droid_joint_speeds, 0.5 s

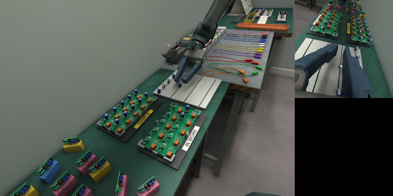R joints 20 76 74 55 73 29, 614 -8 62, -3 85 -53, 100 4 0, 18. Torso joints 316. Base. Camera 285 518 424, 57 -57 -59, -75 -65 -9

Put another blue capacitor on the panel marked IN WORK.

[0.03, 0.11, -0.22, -0.07, 0.09, 0.07, 0.80, 0.000, 0.000, 0.000, 0.000]
